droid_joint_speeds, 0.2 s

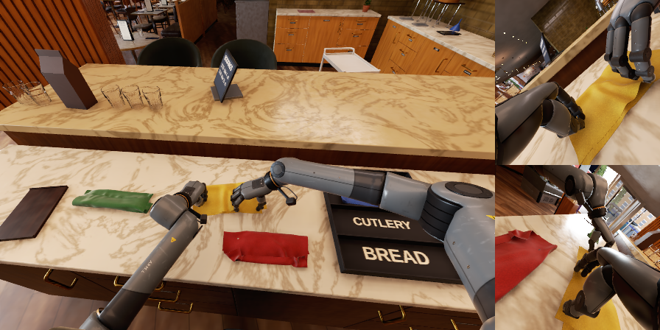R joints 63 39 -80 88 112 -40 -57, 515 45 29, -3 16 -99, -12 98 16, 60, tips 17 8 123, 27 84 125, 6 85 124, -16 85 121. L joints -9 23 -21 112 -4 -47 27, 534 216 22, 25 -1 -97, -96 8 -25, 0, tips 17 -40 123, 24 -51 125, 6 -50 124, -13 -51 121. Torso joints 807. Base. Head 6 46. Camera 131 8 643, 69 7 -72, 10 -100 0

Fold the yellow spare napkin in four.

[-0.03, -0.04, 0.01, -0.06, 0.00, -0.01, -0.04, 0.37, 0.000, 0.000, 0.000, 0.000, 0.000, 0.000, 0.000, 0.000, 0.000, 0.000, 0.000, 0.000, 0.00, -0.02, 0.00, -0.05, -0.01, 0.04, 0.00, 1.00, 0.000, 0.000, 0.000, 0.000, 0.000, 0.000, 0.000, 0.000, 0.000, 0.000, 0.000, 0.000, 0.000, 0.000, 0.000, 0.00, 0.00, 0.00]
